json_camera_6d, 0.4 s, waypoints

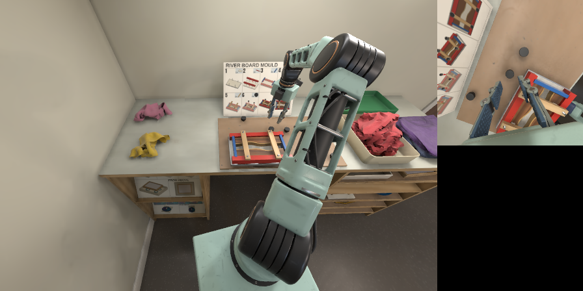R 292 -148 840, 0 64 77, 69 56 -46, 44. Base. Camera 669, 0 -64 -77
{"arm": {"position": [0.292, -0.148, 0.840], "rotation": [0.727, -0.530, 0.437, 0.687, 0.559, -0.464], "gripper": 0.044}, "base": [0.000, 0.000, 0.000]}

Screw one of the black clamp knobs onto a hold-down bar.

{"arm": {"position": [0.293, -0.100, 0.903], "rotation": [0.739, -0.524, 0.423, 0.673, 0.568, -0.474], "gripper": 0.044}, "base": [0.000, 0.000, 0.000]}
